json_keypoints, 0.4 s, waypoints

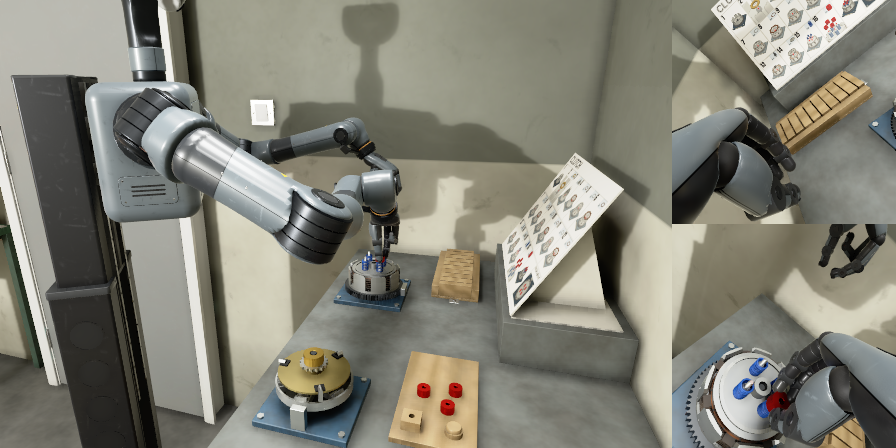R 534 19 120, 0 -1 -100, 49 87 -1, 13, tips 16 33 123, 25 64 124, 6 61 123, -13 40 60. L 625 255 204, 0 1 -100, -86 51 0, 13, tips 17 -32 124, 25 -62 124, 6 -61 124, -13 -40 66. Base. Camera 194 -963 524, 22 93 -30, 97 -23 -1
{"right": {"points": [534.7, 19.9, 240.1, 526.1, 4.1, 120.3, 542.5, 33.2, 120.0], "thumb": [15.7, 32.6, 122.7], "index": [25.0, 63.8, 124.3], "middle": [5.6, 61.3, 123.4], "ring": [-13.3, 40.5, 60.1]}, "left": {"points": [625.2, 254.0, 324.2, 611.1, 263.4, 204.3, 639.4, 246.7, 204.1], "thumb": [16.8, -32.1, 123.6], "index": [24.8, -61.6, 124.3], "middle": [5.6, -61.4, 124.3], "ring": [-13.1, -39.8, 66.4]}, "base": [0.0, 0.0, 0.000]}

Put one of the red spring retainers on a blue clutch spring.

{"right": {"points": [534.7, 21.9, 241.0, 524.7, 20.6, 121.0, 544.6, 23.2, 121.0], "thumb": [18.2, 43.6, 119.7], "index": [24.1, 57.0, 122.4], "middle": [5.6, 56.7, 121.3], "ring": [-13.2, 41.0, 58.4]}, "left": {"points": [625.1, 253.5, 324.3, 611.0, 263.0, 204.3, 639.4, 246.3, 204.2], "thumb": [16.9, -32.2, 123.6], "index": [24.6, -61.6, 124.3], "middle": [5.6, -61.3, 124.2], "ring": [-13.3, -39.8, 66.0]}, "base": [-0.1, 0.0, 0.000]}
